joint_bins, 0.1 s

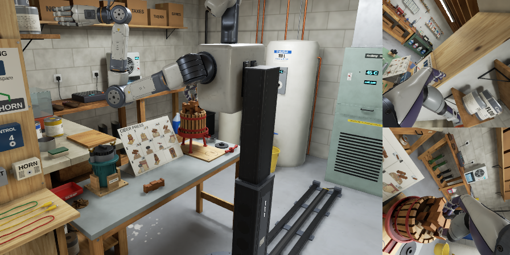R joints 29 47 -23 104 19 -84 15, 586 -411 388, 1 -44 -90, 100 0 1, 38, tips 15 20 124, 24 74 125, 7 74 126, -10 42 64, -22 40 58. L joints 65 18 5 122 -20 -98 90, 547 418 882, 100 3 0, 3 -100 1, 96, tips 15 12 123, 21 -106 124, 4 -106 125, -13 -107 122, -28 -104 102. Torso joints 890. Base. Camera -623 1047 781, 61 -73 -30, -77 -64 0

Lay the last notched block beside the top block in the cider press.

131 123 126 135 127 117 134 109 128 128 128 128 128 128 128 128 128 128 128 128 128 128 128 128 128 128 128 128 128 128 255 128 128 128 128 128 128 128 128 128 128 128 128 128 128 128 128 128 128 128
